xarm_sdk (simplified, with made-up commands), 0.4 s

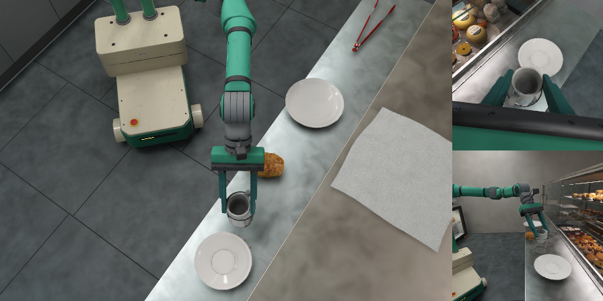R 859 284 1020, 63 -13 -76, -23 -97 -3, 62. Camera 1209 231 2099, -43 4 -90, 18 98 -4
arm.set_servo_cartesian([859.3, 284.3, 1020.3, -177.8, -40.2, -14.8])
arm.set_gripper_position(415)

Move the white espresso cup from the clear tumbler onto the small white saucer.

arm.set_servo_cartesian([858.7, 285.0, 1044.0, -177.8, -40.2, -14.7])
arm.set_gripper_position(382)
